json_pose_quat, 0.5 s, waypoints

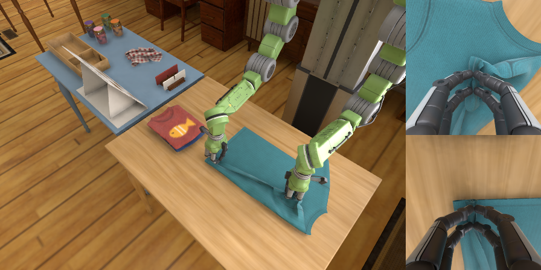R 463 -152 29, 0 0 -100, -100 0 0, 0, tips 18 -6 147, 18 9 147, -18 7 147, -18 -8 148. L 385 176 29, 1 0 -100, 86 52 0, 0, tips 18 6 147, 18 -8 147, -18 -7 147, -18 8 147. Base. Camera 934 279 972, -43 -46 -78, -70 71 -4
{"right": {"position": [0.463, -0.152, 0.029], "rotation": [0.000, -0.708, 0.707, -0.001], "gripper": 0.000, "thumb": [0.018, -0.006, 0.147], "index": [0.018, 0.009, 0.147], "middle": [-0.018, 0.007, 0.147], "ring": [-0.018, -0.008, 0.148]}, "left": {"position": [0.385, 0.176, 0.029], "rotation": [0.002, 0.491, 0.871, 0.002], "gripper": 0.000, "thumb": [0.018, 0.006, 0.147], "index": [0.018, -0.008, 0.147], "middle": [-0.018, -0.007, 0.147], "ring": [-0.018, 0.008, 0.147]}, "base": [0.000, 0.000, 0.000]}

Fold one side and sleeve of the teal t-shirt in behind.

{"right": {"gripper": 0.037, "thumb": [0.018, -0.027, 0.146], "index": [0.018, 0.027, 0.146], "middle": [-0.018, 0.027, 0.146], "ring": [-0.018, -0.027, 0.146]}, "left": {"gripper": 0.036, "thumb": [0.018, 0.027, 0.146], "index": [0.018, -0.027, 0.146], "middle": [-0.018, -0.027, 0.146], "ring": [-0.018, 0.027, 0.146]}}
